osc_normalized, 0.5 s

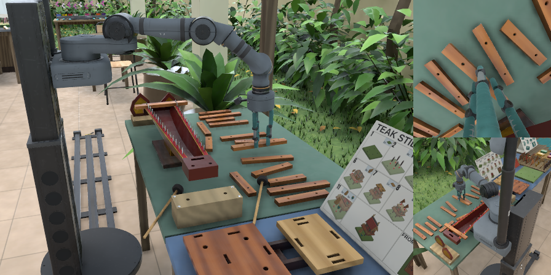R 679 -241 56, 5 0 -100, 1 -100 0, 41. Base. Camera 77 -1440 614, 28 88 -38, 95 -31 0

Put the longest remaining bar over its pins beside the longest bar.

[-0.356, 0.381, 0.489, 0.000, 0.000, 0.000, 0.53, 0.000, 0.000, 0.000]
